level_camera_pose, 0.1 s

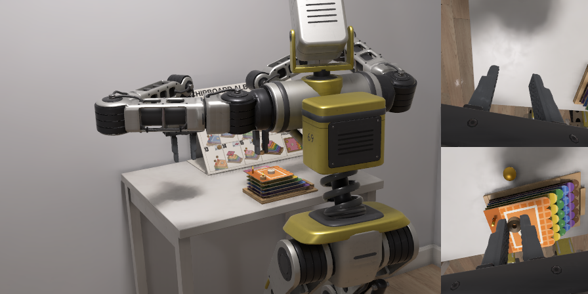R 95 523 1705, 0 100 0, 91 0 42, 16. L -132 509 1631, 0 100 0, 95 0 31, 40. Base. Camera 653, -2 29 96, 100 5 0
R524631676500600500591500542016 L467627658500600500595500531040 B500500500

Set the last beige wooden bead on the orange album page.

R517631671500600500590500544009 L467627658500600501595500531040
